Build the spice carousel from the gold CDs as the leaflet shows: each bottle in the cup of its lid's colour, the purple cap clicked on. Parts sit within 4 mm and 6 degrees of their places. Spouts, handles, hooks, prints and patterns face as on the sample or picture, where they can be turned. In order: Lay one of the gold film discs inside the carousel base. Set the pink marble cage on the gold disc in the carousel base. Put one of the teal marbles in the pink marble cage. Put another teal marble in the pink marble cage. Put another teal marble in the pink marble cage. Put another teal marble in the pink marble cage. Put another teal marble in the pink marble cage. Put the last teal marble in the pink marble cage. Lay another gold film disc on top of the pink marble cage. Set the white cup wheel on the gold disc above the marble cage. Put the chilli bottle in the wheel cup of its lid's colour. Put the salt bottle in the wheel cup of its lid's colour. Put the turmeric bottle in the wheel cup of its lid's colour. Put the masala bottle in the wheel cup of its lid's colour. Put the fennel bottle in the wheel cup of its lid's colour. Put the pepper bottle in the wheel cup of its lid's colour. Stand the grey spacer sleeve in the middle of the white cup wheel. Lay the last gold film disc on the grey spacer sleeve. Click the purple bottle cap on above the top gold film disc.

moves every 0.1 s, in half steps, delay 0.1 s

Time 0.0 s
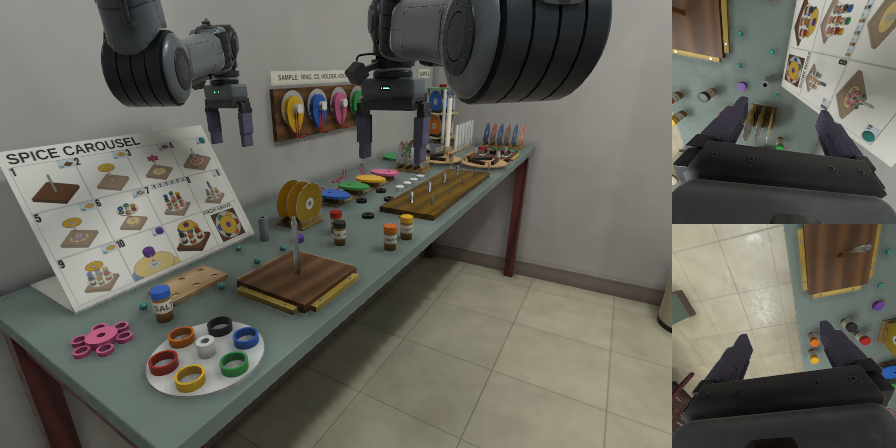C520 R525534423500600500417500556094e537493334 L438534487500600500417500556094e438494397

hold
R502500501
R506498505504498497500
R516494512509494491500
R527490517515490487500
R535486523519486483500
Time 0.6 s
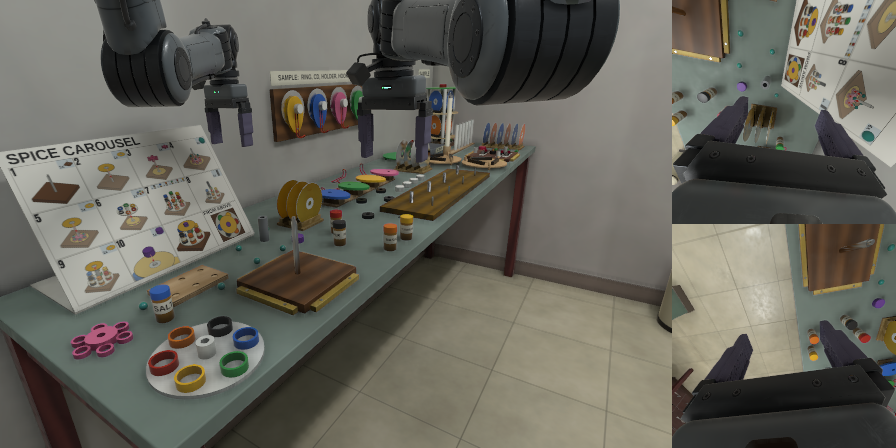C520 R526533424503600503416501554094e539493334 L438534487500600500417500556094e438494397

R540482528523482480500
R543478531528478478500
R541474531529472476500
R535474523529468476500
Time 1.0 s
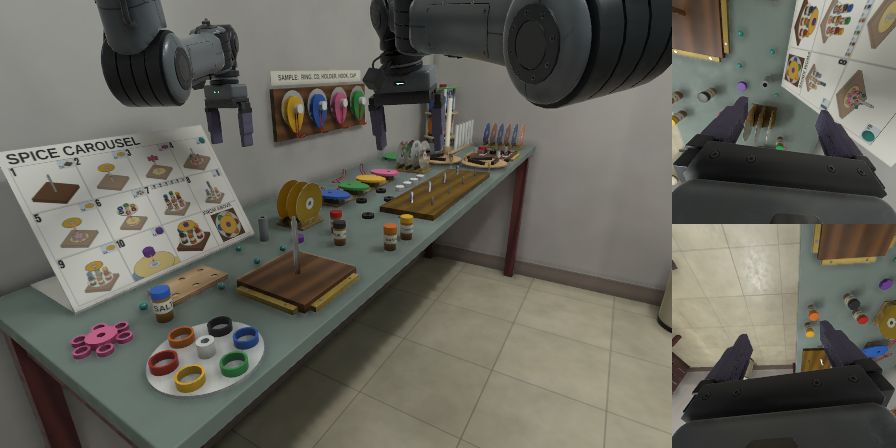C520 R535529431516596522410505543094e552492333 L438534487500600500417500556094e438494397

R530474516528462478500
R523480502526458479500e595472481
R518488486520456481500e602462480
R515498467512454484500e600456472
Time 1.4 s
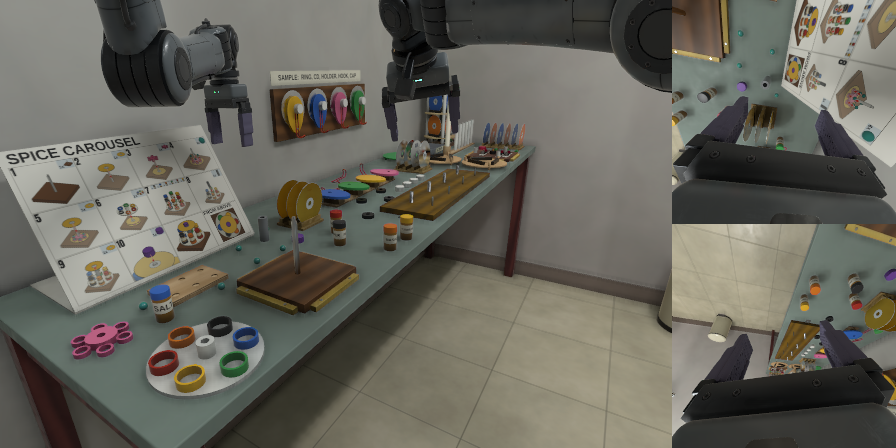C520 R541524434522585548403515518094e572488329 L438534486500600500417500556094e438495397

R512510446503452488500e593450467
R513520426495454491500e591444462
R519528409489456495500e585438456
R523534391482460496500e578434453
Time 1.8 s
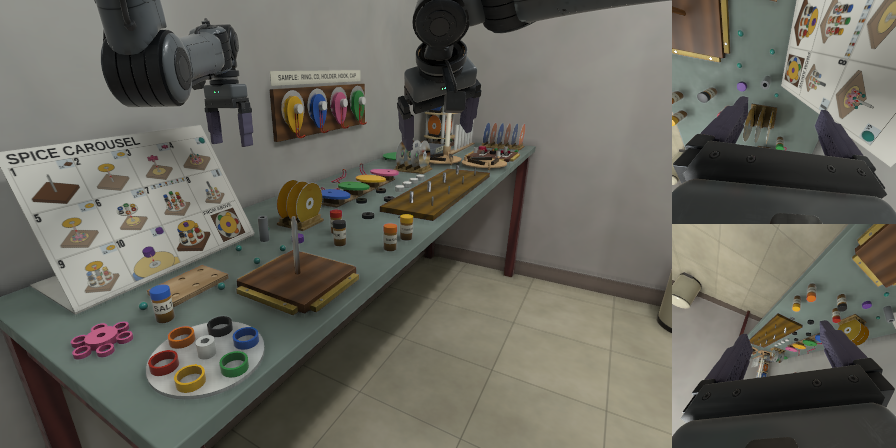C520 R544525423512581558404525484094e594476323 L438534487500600500417500556094e438494397

R530534377477466498500e567434452
R531530369473472501500e558434452
R536526364468478502500e549436453
R537520367468484502500e539438455
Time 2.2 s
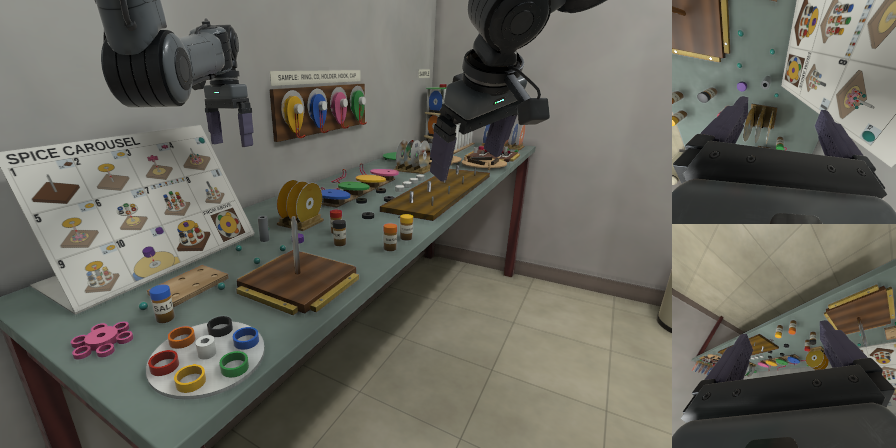C520 R551532396499589546413522456094e609462312 L438534487500600500417500556094e438495397

R533512374470488503500e531444457
R528506385471490504500e523452462
R522502402474494503500e516460470
R517500422479498501500e510468478
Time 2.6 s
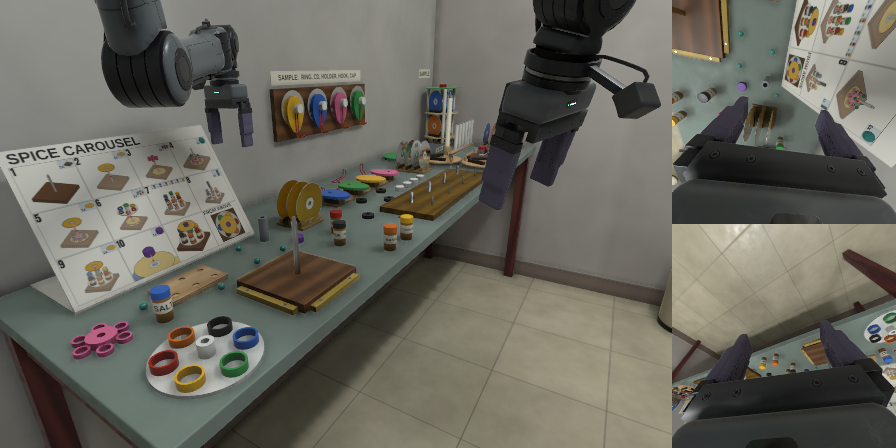C520 R558535368493597524418508443094e617449301 L438534486500600500417500556094e438495397

R513498444484498501500
R507498466490498502500
R503500484496500500500
hold
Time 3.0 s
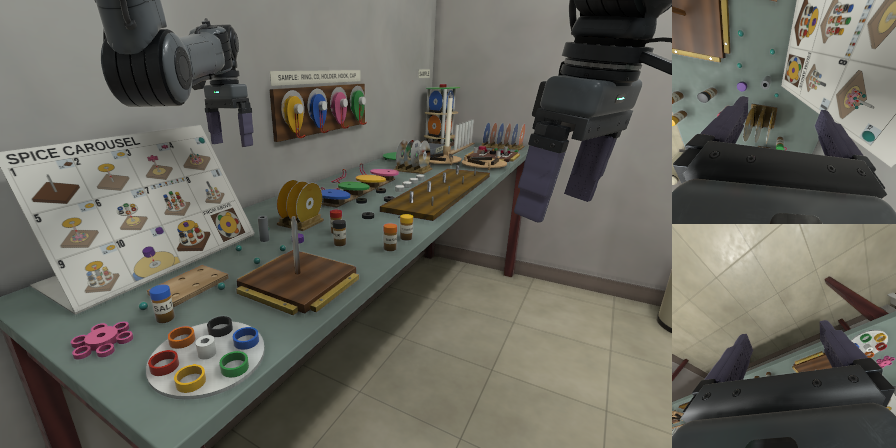C520 R561534355492599512419500441094e618444297 L438534487500600500417500556094e438494397

hold
hold
hold
L501498503502502501500
L505494509503510504500
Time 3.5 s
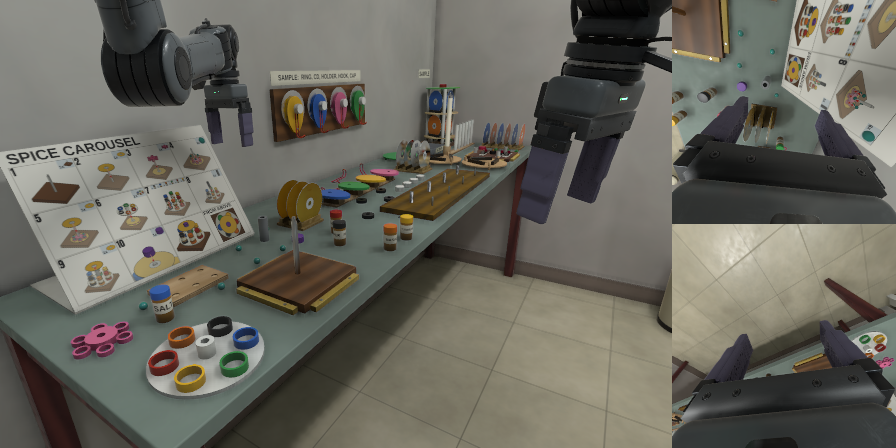C520 R561534354492599511419500441094e618444297 L438534487500600500417500556094e438494397

L512490517506518505500
L519486525510528507500
L524482529513538510500
L532476535514546513500
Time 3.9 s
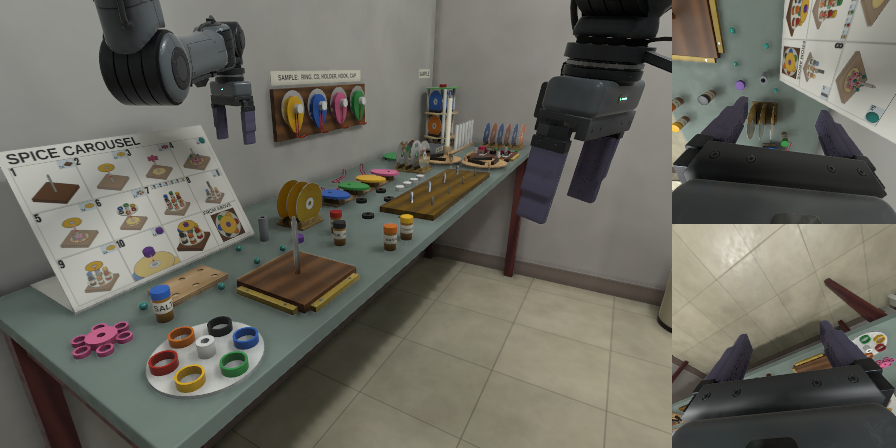C520 R561534354492599511419500441094e618444297 L441532490496600505426494567094e437494398

L544474539515554516500
L554472539518564518500
L565472535519574520500
L577472528519582525500
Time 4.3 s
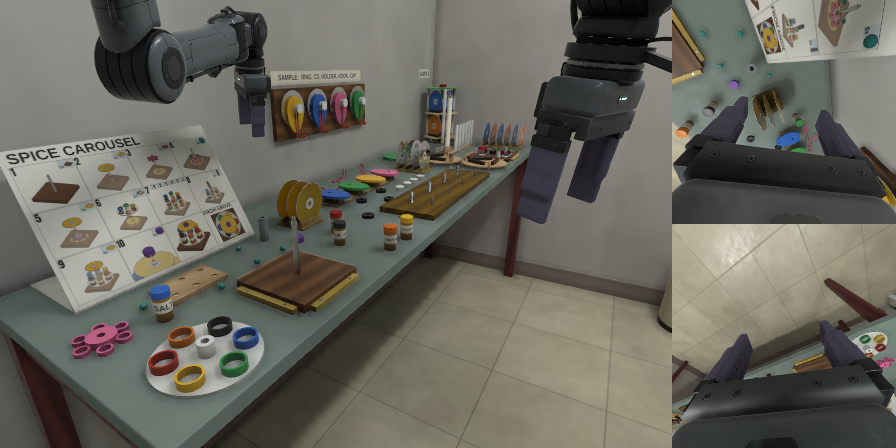C520 R561534355492599511419500441094e618444297 L450527498489597520461477589094e433493402

L588474520518588526500
L598482504517596530500
L604494485514604531500e477488525
L608508465510610534500e476486526
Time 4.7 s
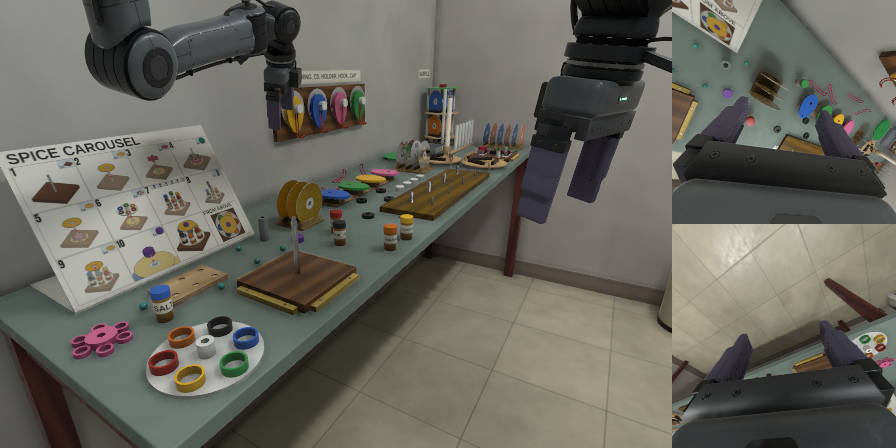C520 R561534355492599511419500441094e618444297 L469521503490591541531464588094e427491407

L603522443507612537500e471484528
L588534427505602531500e467480531
L563536433501572516500e463472540
L533530458496528498500e466462548
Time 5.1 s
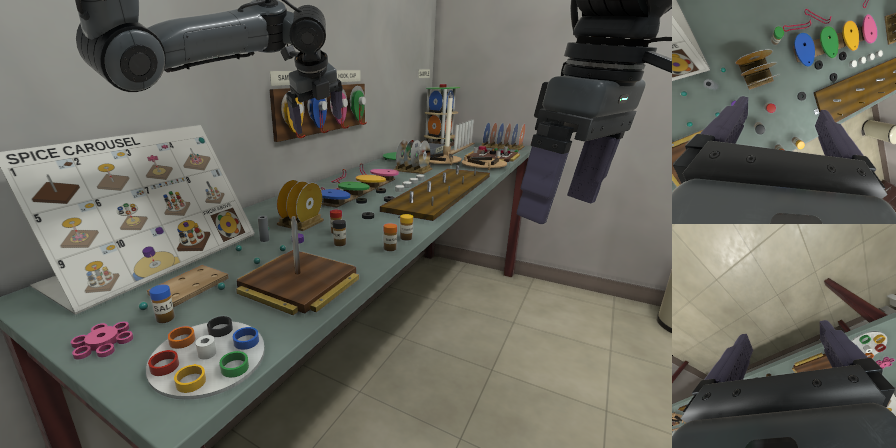C520 R561534354492599511419500441094e618444297 L491526491504587549592477532094e421486414

L510518489493490481500e468458549
L497512507492468474500e472460544
L487510514491460473500e474462541
L482508516491456473500e473458538
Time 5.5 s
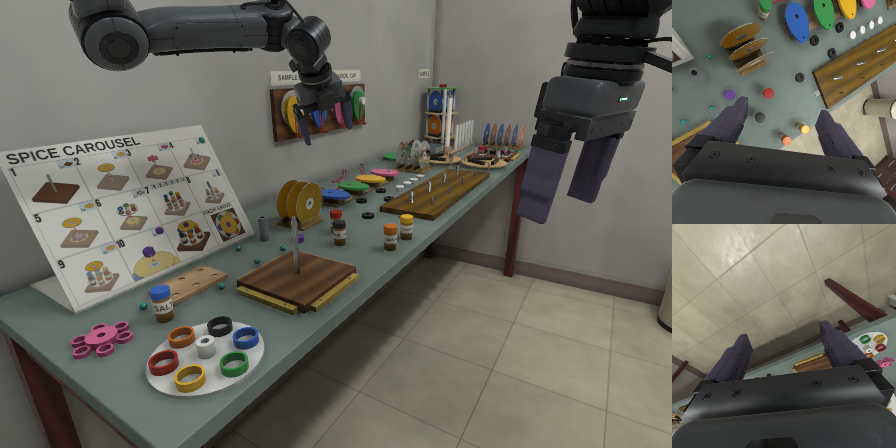C520 R561534355492599511419500441094e618444297 L495531486513588547590470531094e413478424

L474508517490454475500e472456535
L465510517487454476500e471454533
L456512517486452478500e469452532
L450512516488450479500e469452527
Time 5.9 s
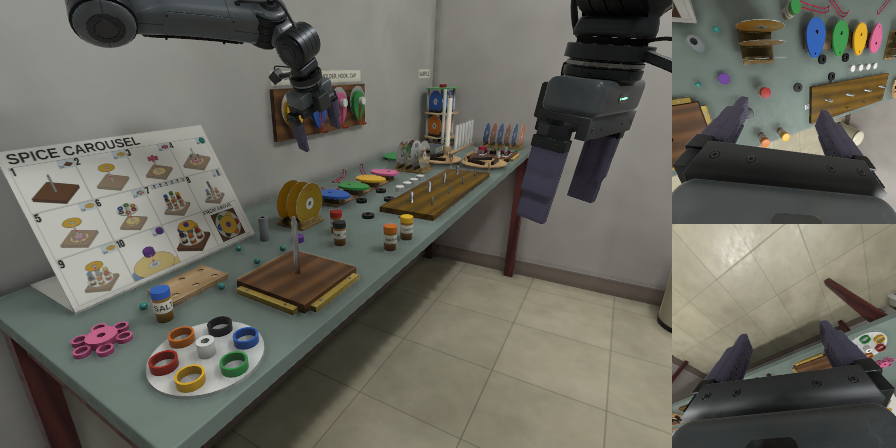C520 R561534354492599511419500441094e618444297 L489533490514589544567459562094e407468432

L445512514487448481500e469452523
L443512508486450482500e472452522
L449510500486452482500e474452518
L465510477485460484500e479456517
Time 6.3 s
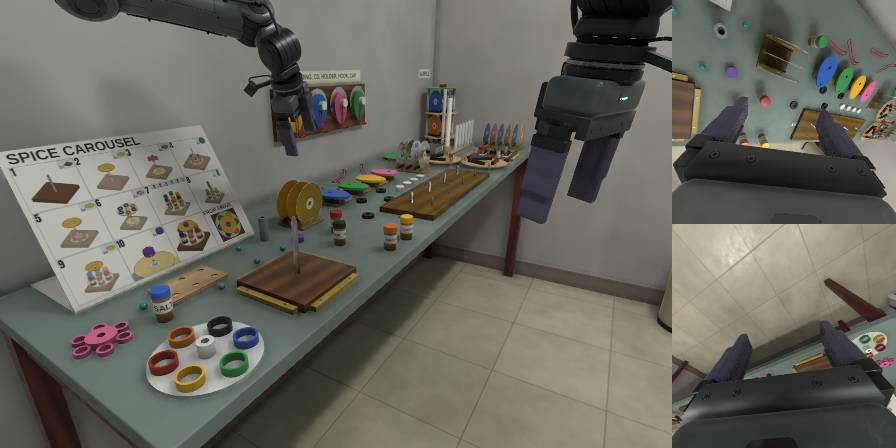C520 R561534354492599511419500441094e618444297 L478535492511591540532458585094e400457438

L493508437482472487500e486462515
L523508396480490491500e498474514
L540508369481504493500e505482513
L536506360482512496500e509486513
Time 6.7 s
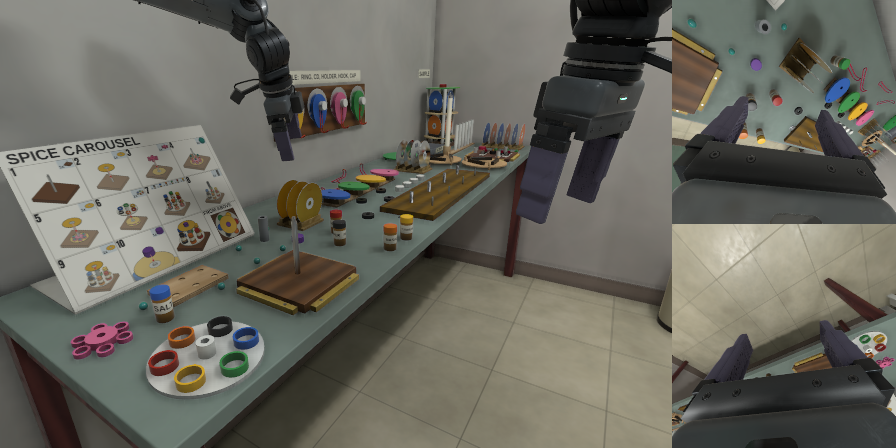C520 R561534355492599511419500441094e618444297 L475537479512594531509468594094e397449441

L522502362481514498500e507488512
L509498369480512499500e508490511
L501496377482510500500e506490510
L493494388484508501500e507490508
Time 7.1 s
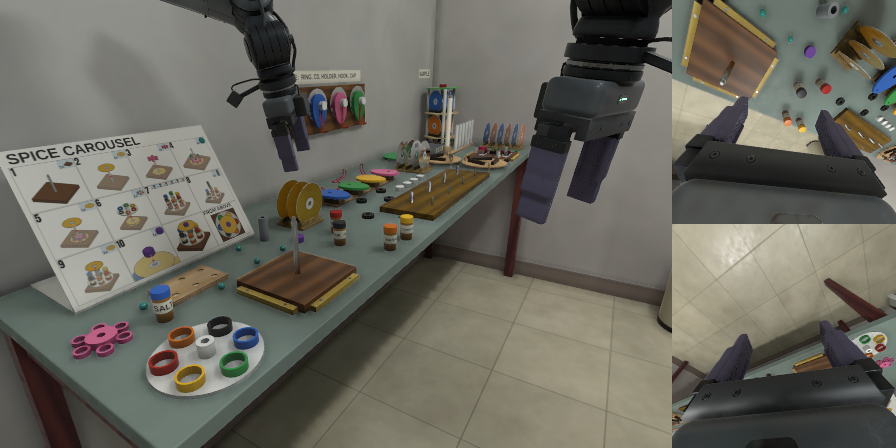C520 R561534354492599511419500441094e618444297 L480538449516597516517481597094e398446443

L486492400484506501500e506488507
L482490412486506502500e504490506
L481492424488506503500e505494504
L483492439489504504500e502496505
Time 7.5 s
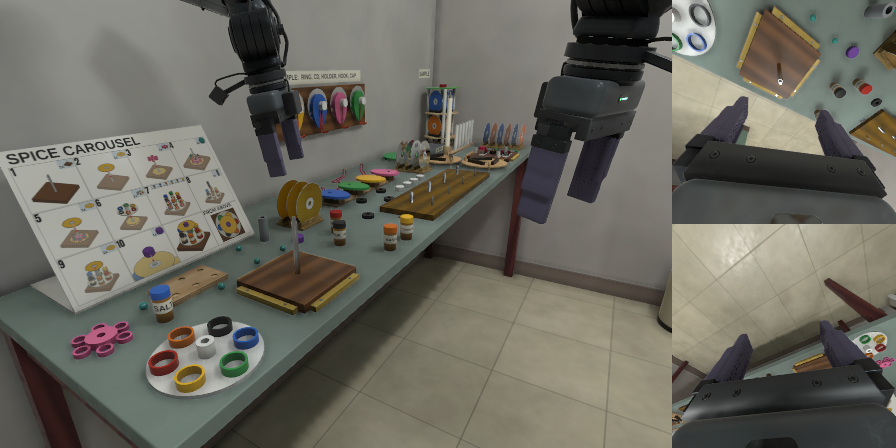C520 R561534354492599511419500441094e618444297 L478536427516599505522492597094e399444445

L485492453490502502500e504496502
L486494464493502501500e502494501
L491496476495502502500
L496498489
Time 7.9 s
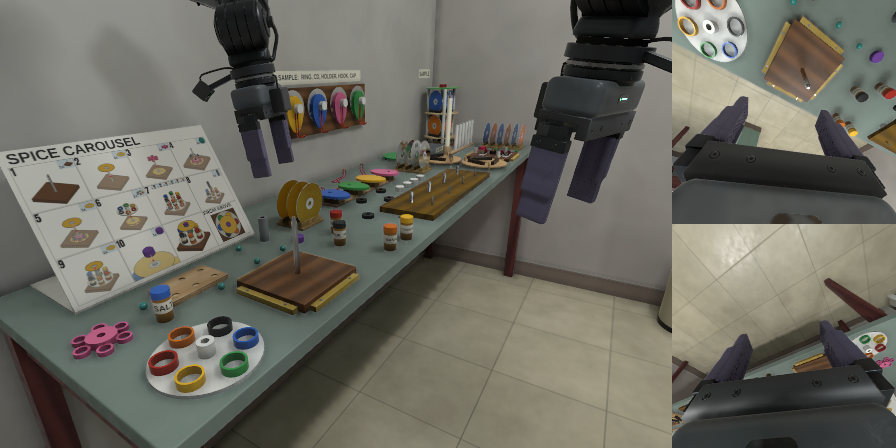C520 R561534354492599511419500441094e618444297 L474535415514599498524499597094e399443446

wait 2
L500500500
hold
B500500501
B501499505
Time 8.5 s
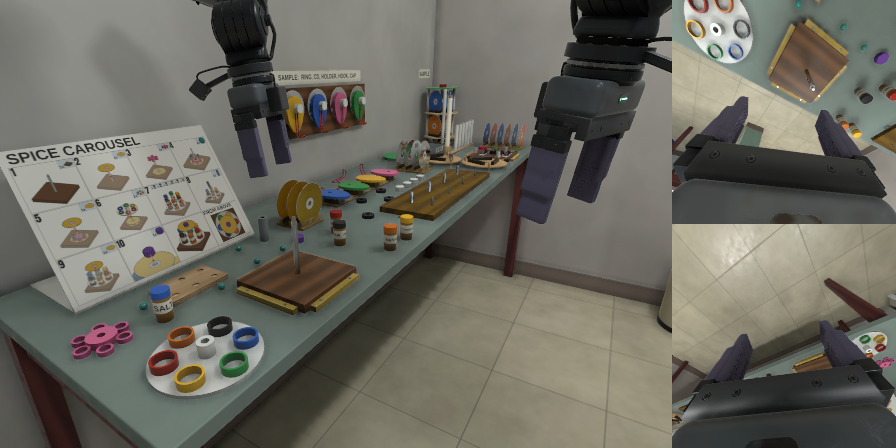C520 R561534354492599511419500441094e618444297 L474534414514599496524500597094e399443446

B503497511
B505495518
B507493525
B509492532
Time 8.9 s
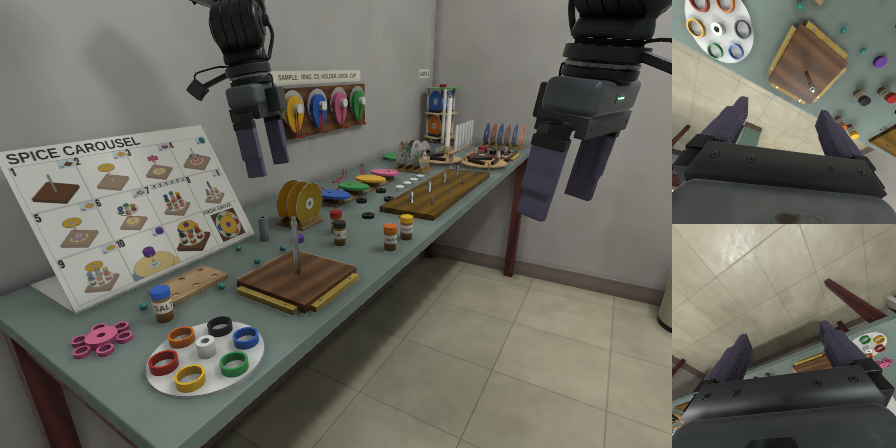C520 R562534357492599511421500439094e621444301 L473534414514599497521500598094e397443443

B511490538
B512489544
B513488550
B515487555
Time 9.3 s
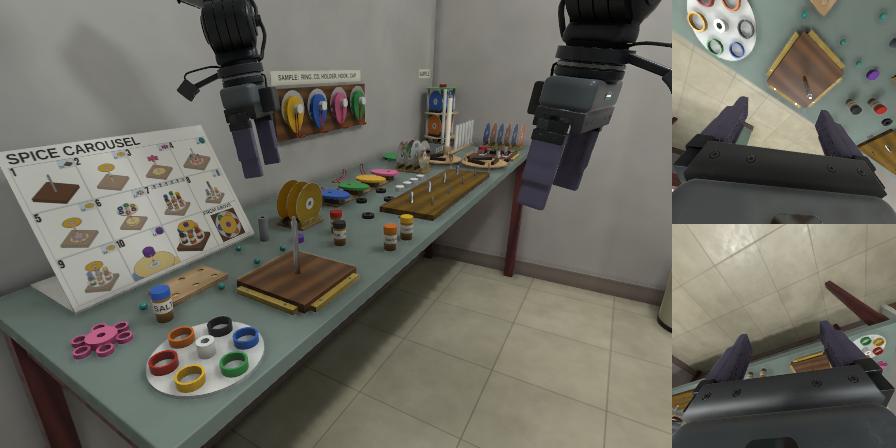C520 R565534368491599510428500430094e630444319 L470534413514599498510500600094e391443434

B517485559
B518484564
B519483568
B520482572
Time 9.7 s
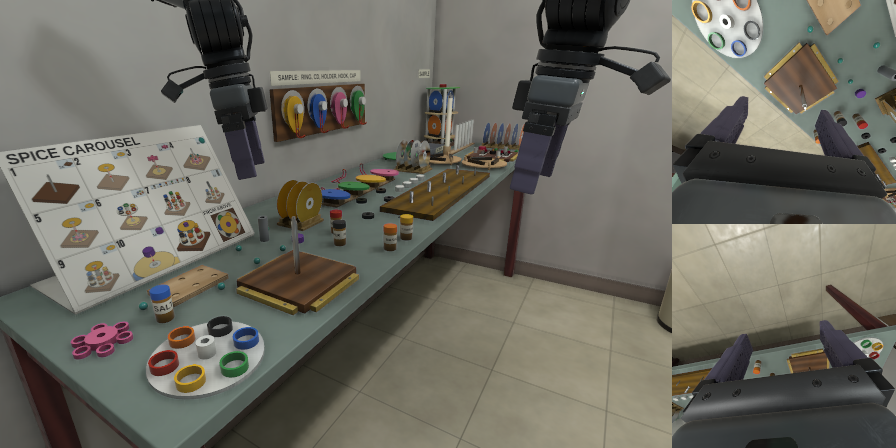C520 R567534385489599508442500418094e640444348 L465534412514599501492500600094e384443419

B521482575
B522482578
B523481580
B523480581
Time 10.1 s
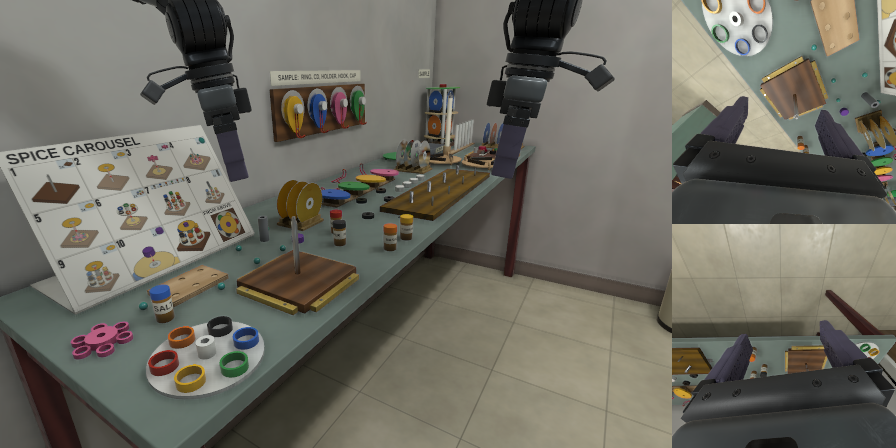C520 R565534406487599505463500407094e644444388 L459534410513599504469500595094e379443397

B523480582
B523480582
B523480582
B523480582
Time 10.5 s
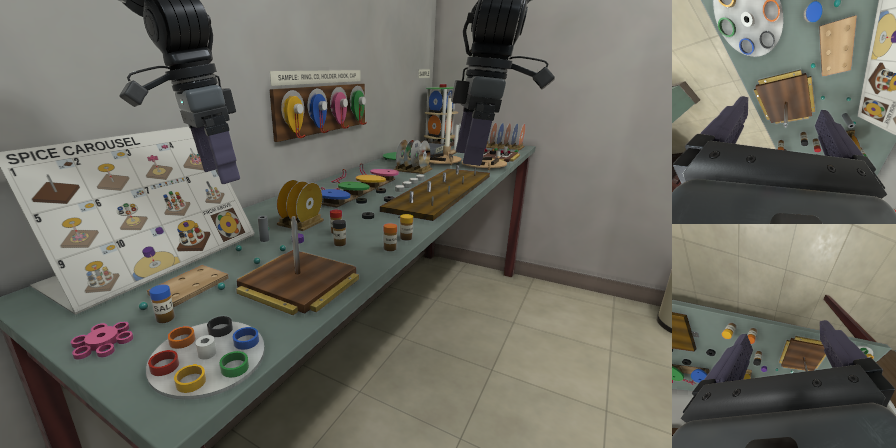C520 R557534429486599502487500401094e638444431 L454534405512599507446500584094e379443373

B523481580
B522481579
B522482576
B521482574
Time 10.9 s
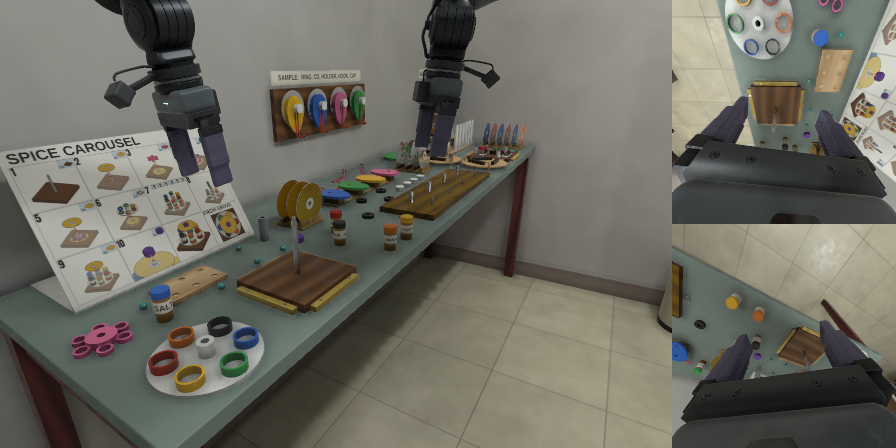C520 R544534448486599499512500401094e622444470 L450534400510599510427500568094e386443350

B519483570
B518484566
B517485562
B516486557
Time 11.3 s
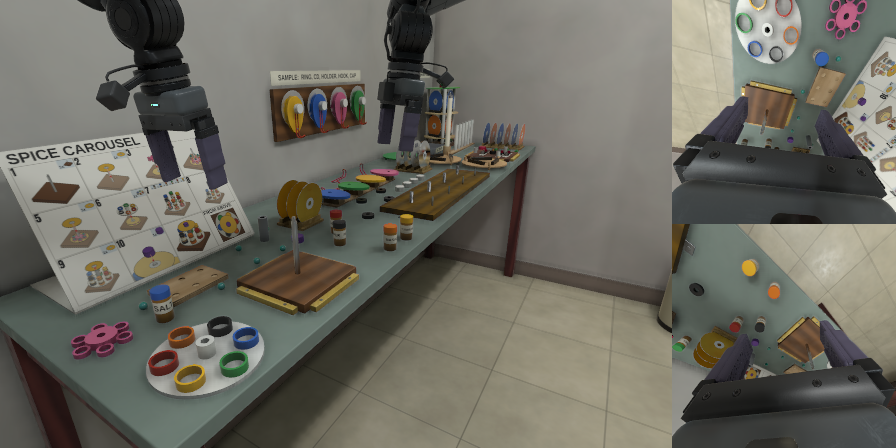C520 R529534462487599496534500406094e600444500 L447534394507599512414500551094e396443332

B515487552
B513488546
B511490540
B509492534
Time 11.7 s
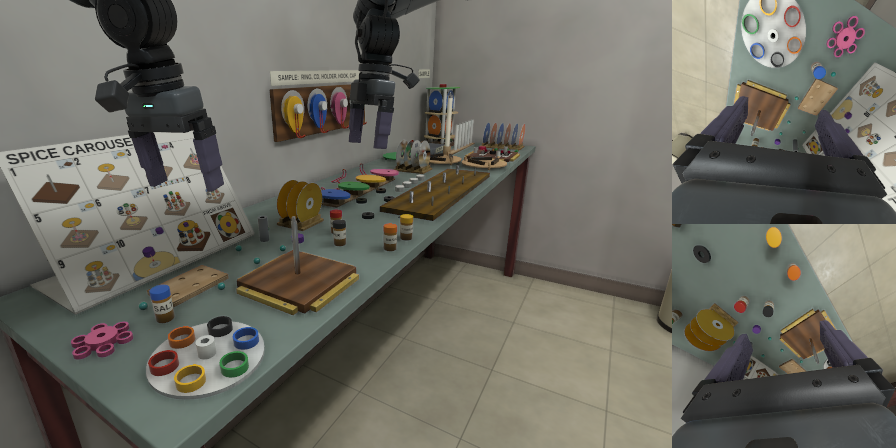C520 R515534470488599493549500413094e580444520 L446534390505599513407500536094e406443320

B507493528
B506494521
B504496515
B502498508
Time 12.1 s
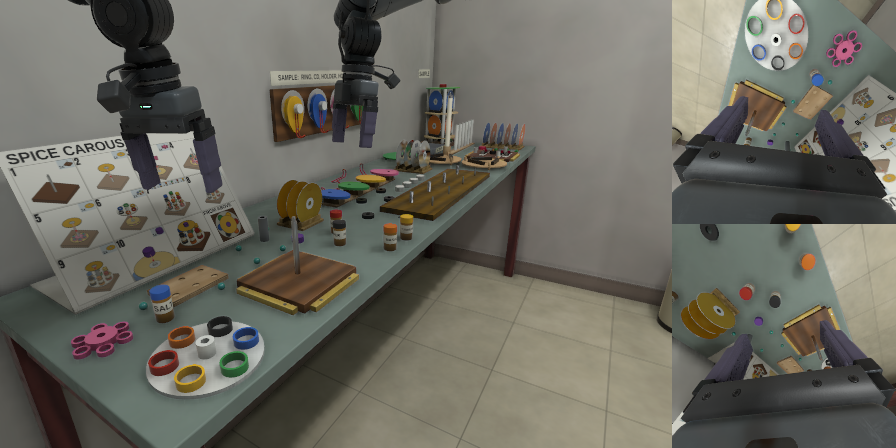C520 R508534473488599492556500417094e567444529 L446534388504599513404500527094e412443314

hold
hold
hold
hold
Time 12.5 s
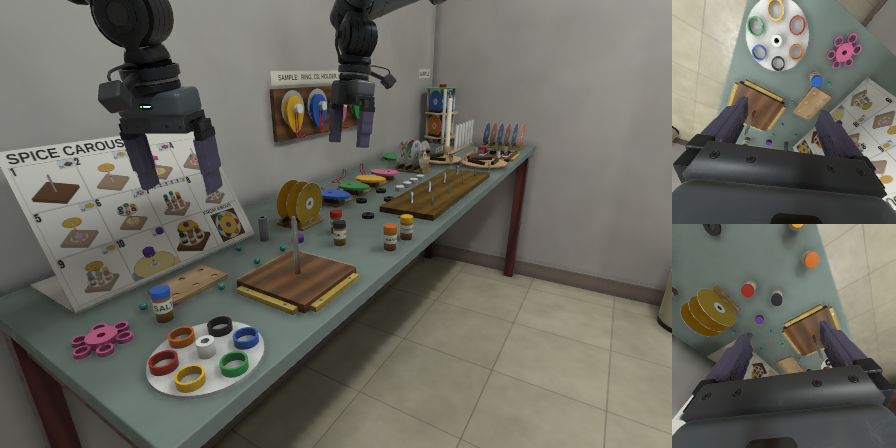C520 R507534474488599492557500418094e565444530 L446534387504599513403500526094e413443313

R500504500 L500504500
R500514500e500514500 L500514500e500514500
R500530500e500532500 L500530500e500532500
R500544500e500544500 L500544500e500544500
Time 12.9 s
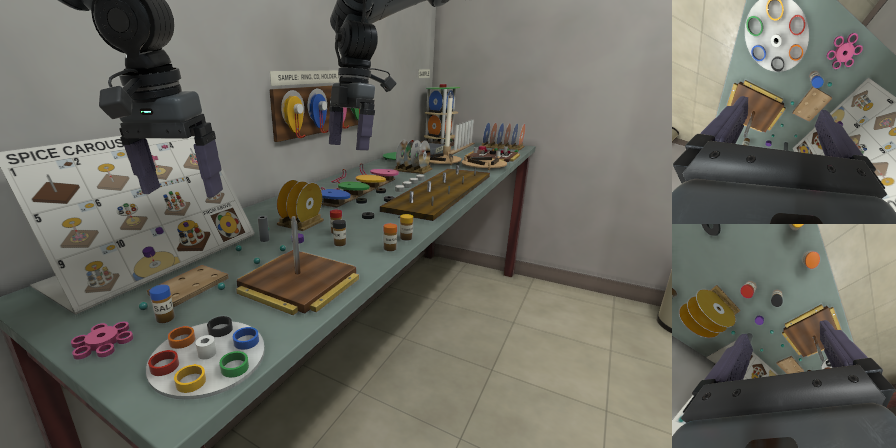C520 R507537474488599492557500418094e565445530 L446537387504599513403500526094e413444313

R500552500e501546498 L500552500e503546499
R500548500e501542498 L500548500e503542499
R501540498e500538500 L500540500e500538500
R500536500e500538500 L500536500e500538500
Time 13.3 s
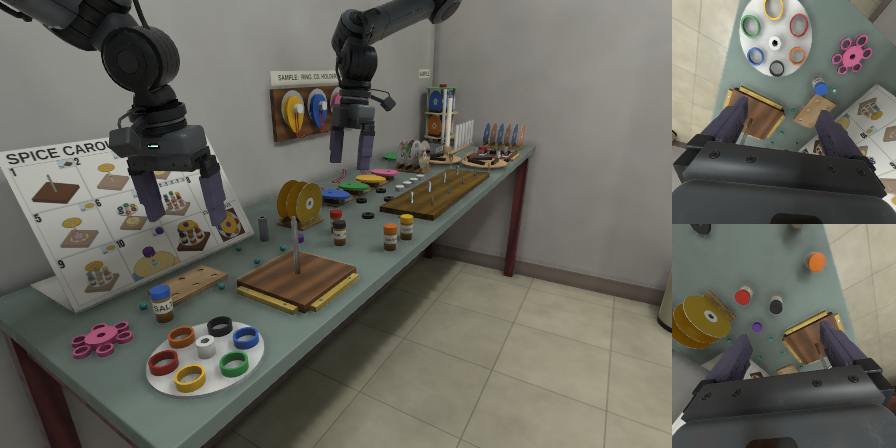C520 R507548474489599492557500418094e565455529 L446547387504599513403500526094e413454313

R499534502e500538500 L500534500e500538500
R500526500e499534502 L500526500e497534501
hold
hold
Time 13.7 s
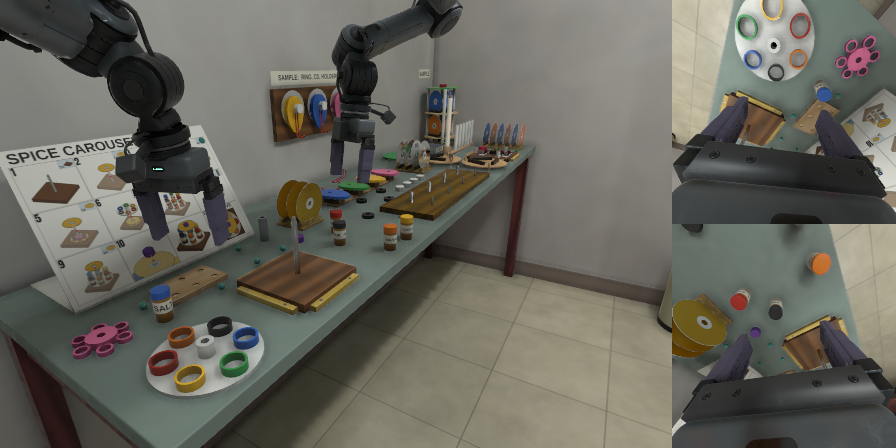C520 R507554474488599492557500418094e565463530 L446554387504599513403500526094e413462313

R499500502 L500500500
hold
hold
R500492500499498502460 L496490500498496499477
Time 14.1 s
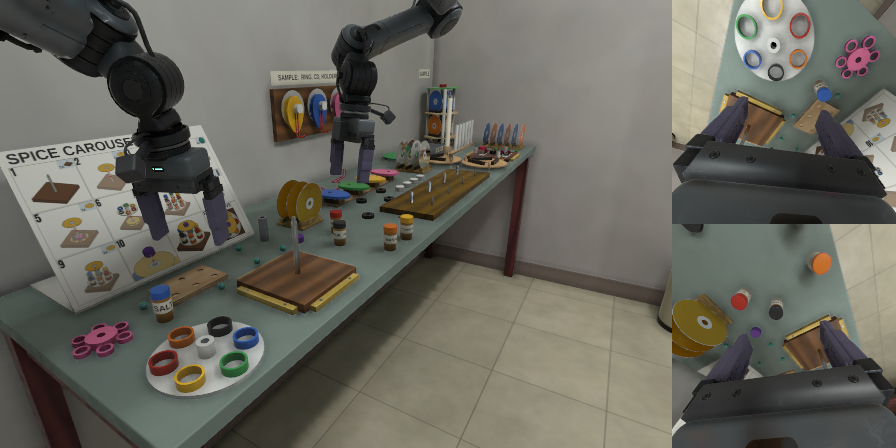C520 R507554474488599492557500418094e565463530 L446554387504599513403500526094e413462313

R498482504496496505460 L487484500496492500500
R493484519490492511460 L463500504493486501500
R486490533486486515500 L437524507488482501500
R478498556484484519460 L421542509488482501500
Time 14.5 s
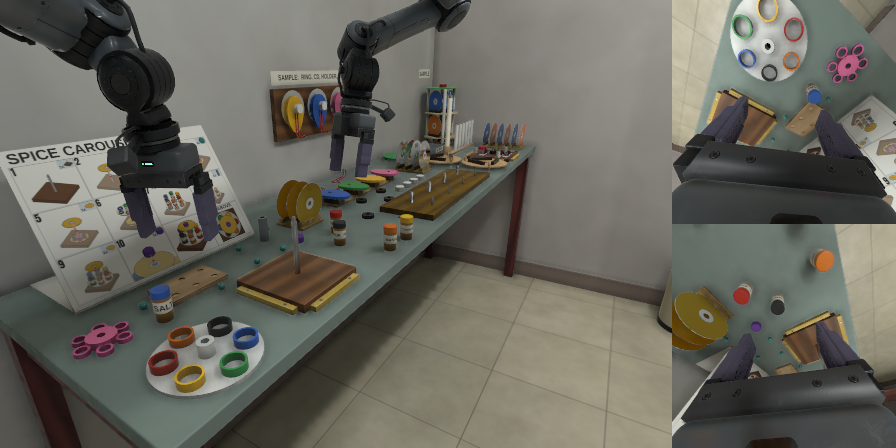C520 R506551476484598487561499421077e570459530 L440553388503600509402501518094e412462315

R471506575483484523460 L414552508490484502500
R467514584483486521463 L415556506490486502500
R465520587487488518500 L419560508493488501500
R464522589488488516500 L420566506493486501500
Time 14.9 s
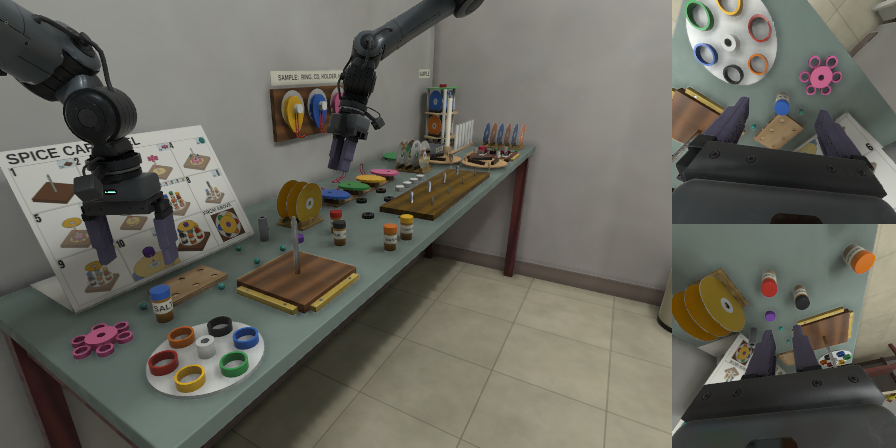C520 R499553493472592472570500429019e581452530 L422565389502600502400502506084e410465321

R468524586486488515500 L427570505490484502500
R468528582485486517500 L442572506488482503500e496528556
R467530578486484520500 L454572504490484502500
R475530561484484519500 L470556503495488502500
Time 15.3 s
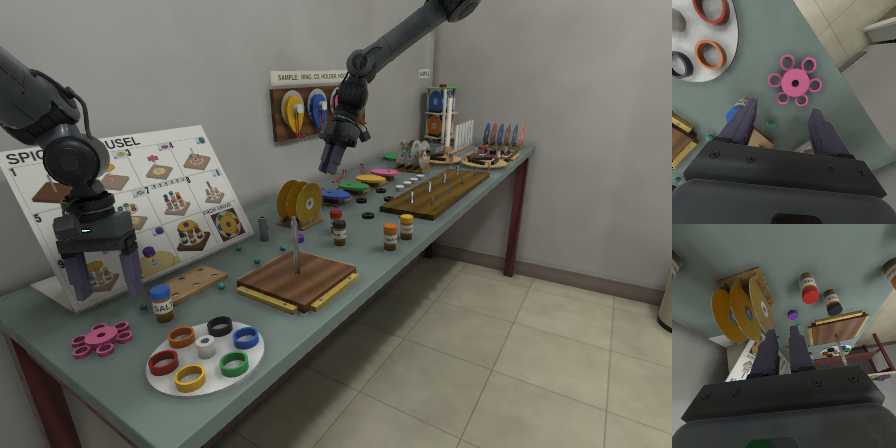C520 R492559511464584459577502436018e577454530 L407581391501600494400501494071e410471331

R485528541485486517500 L490538498495492502500
R491524523490490513500 L498520499
R498518510494494508500
R499510502
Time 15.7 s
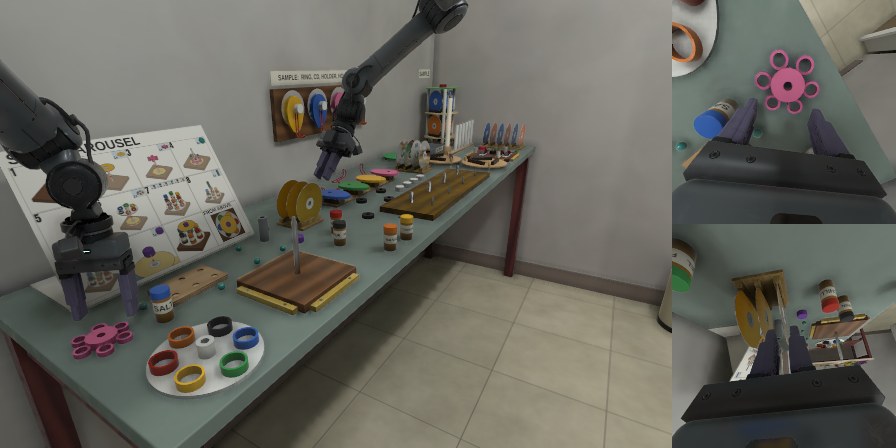C520 R488564520459575448583506444018e569460530 L405588391501600491401500489071e411475337

hold
hold
hold
R495508496
R490516489499500502500
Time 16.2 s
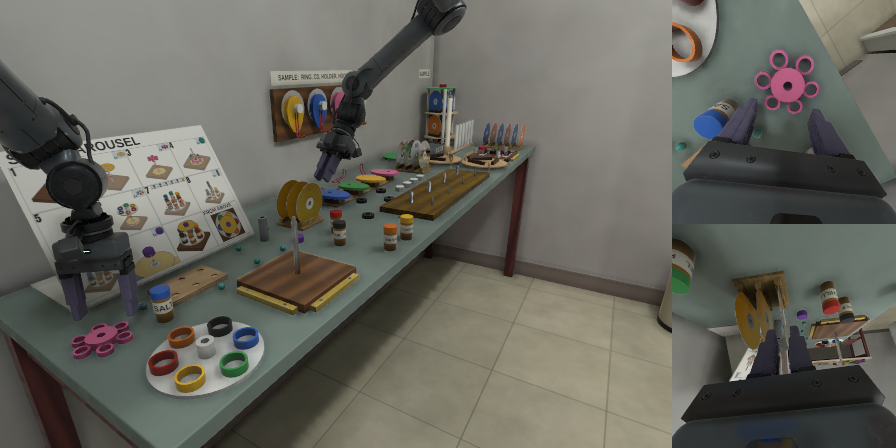C520 R488565520459574447583506444018e568461530 L405588391501600491401500489071e411475337

R487520485
R488522483
R491520487
R492516489
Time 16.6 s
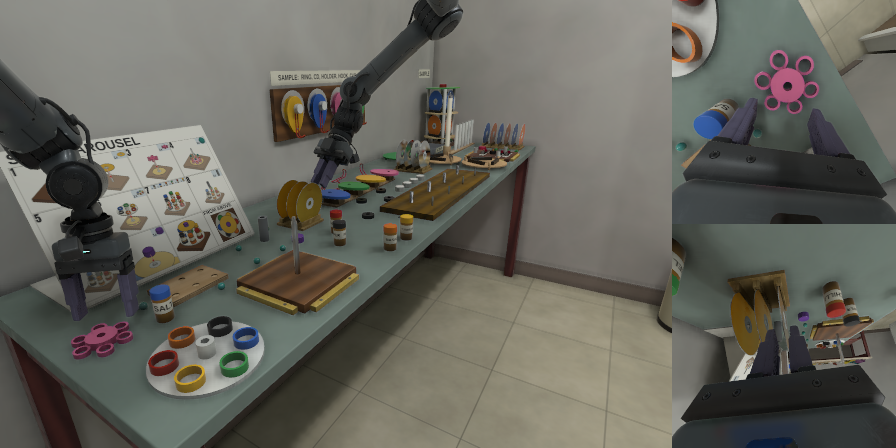C520 R486569517458574447583506444018e565465529 L405588391501600491401500489071e411475337

R494508493
Re496496503
R500500500 L500500500
hold
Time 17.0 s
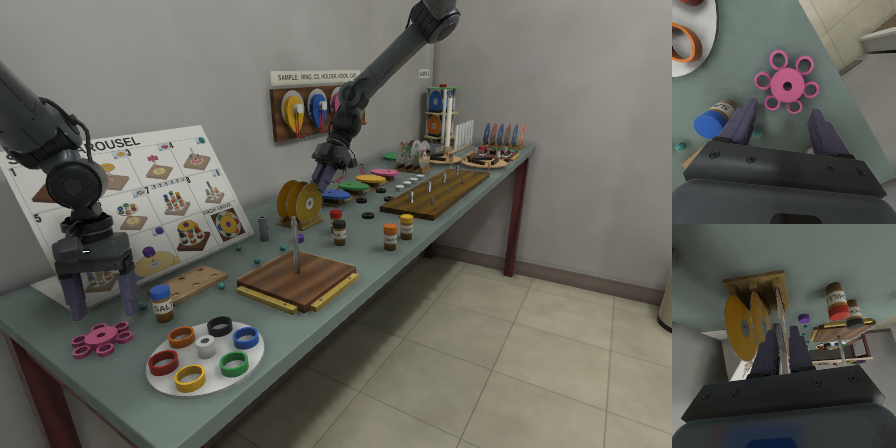C520 R485571515458574447583506444018e564466529 L405588390501600491401500489071e411475337

R500500500500500500482
hold
hold
hold
hold
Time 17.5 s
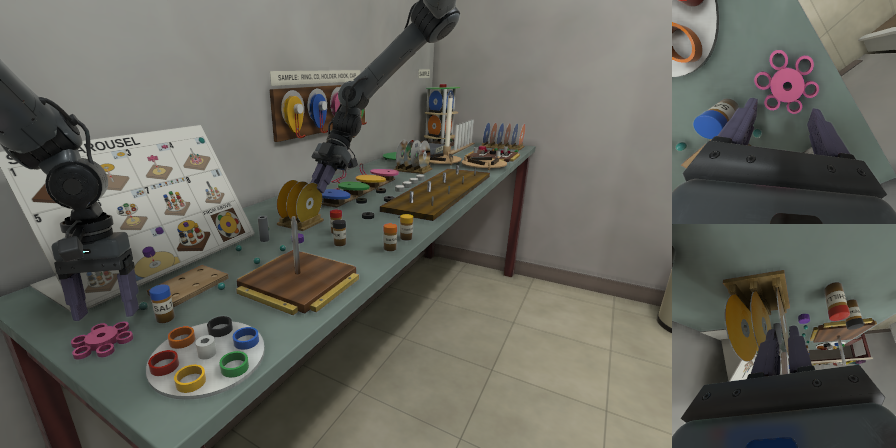C520 R485571515458574447583507444010e564465529 L405588391501600491401500489071e411475337

hold
R499498502
R502484501
R502468501
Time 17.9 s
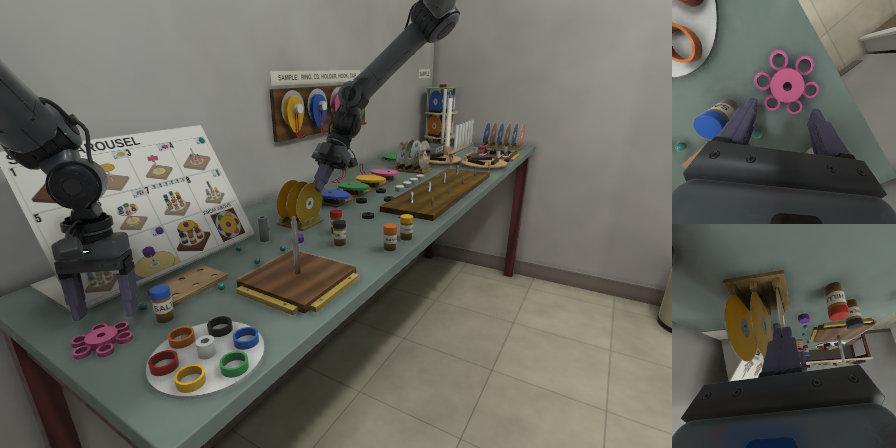C520 R485571515459574447583506444000e564465529 L404588390501600491401500489071e411475337

R502456501
R501450498498502499500
R503452495488508497500
R503458493480514495500
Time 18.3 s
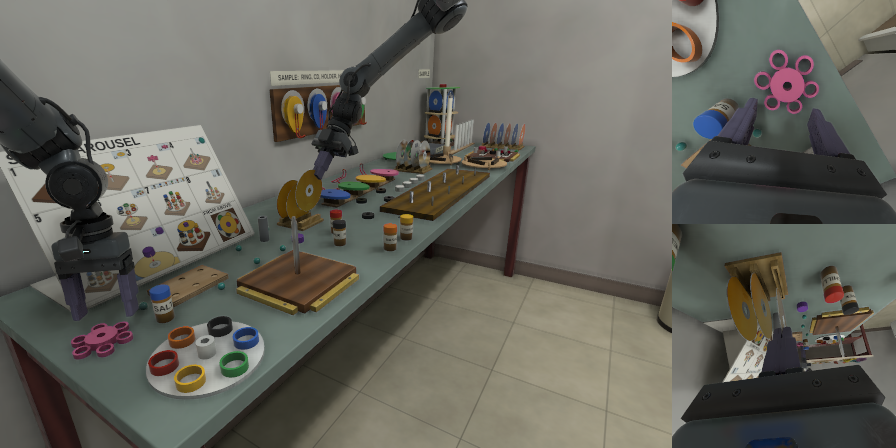C520 R485561515458573447582505443000e568460530 L404588391501600491401500489071e411475337

R502466486474518494500
R502472477471520495500
R503478470469522494500
R503482466469522494500
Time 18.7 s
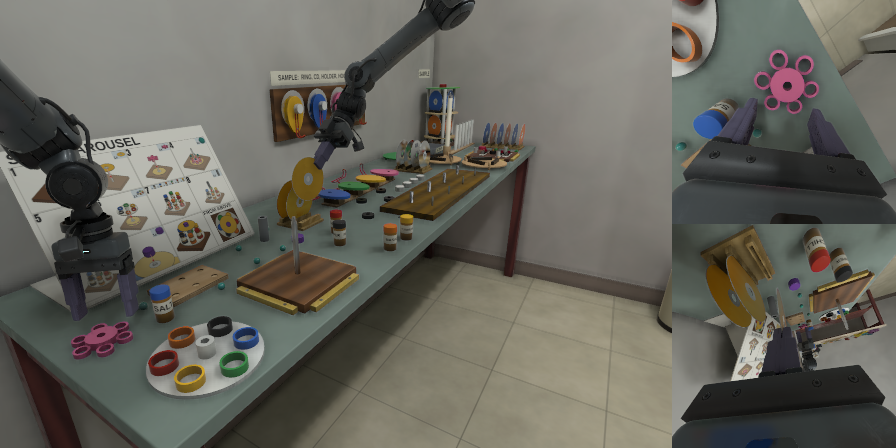C520 R486554511453564439573489432000e573459530 L404588390501600491401500489071e411475337

R503486457469520494500
R502488450472520493500
R502490444472520493500
R503492437471522495500
